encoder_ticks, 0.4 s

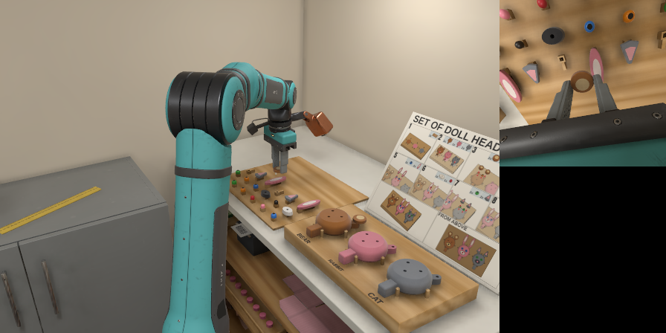R joints -55 11 96 0 72 45, 466 572 83, 0 0 -100, -17 98 0, 33. Base. Camera -10 -617 666, 28 87 -41, 95 -32 -3
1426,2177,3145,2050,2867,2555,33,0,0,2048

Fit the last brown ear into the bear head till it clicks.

1519,2106,3223,2046,2863,2464,26,0,0,2048
